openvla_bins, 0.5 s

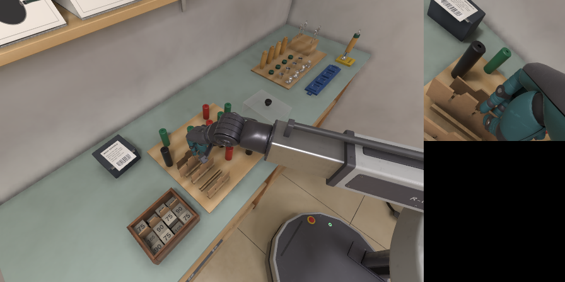R -49 37 692, 0 58 81, -75 -53 38, 0, tips 15 41 121, 28 52 120, 7 53 122, -8 27 71, -17 31 64. Base. Camera 1538, 0 -59 -81

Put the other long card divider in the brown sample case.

115 123 49 124 125 130 0 128 128 128 128 128 128 128 128 128 128 128 128 128 128 128 128 128 128
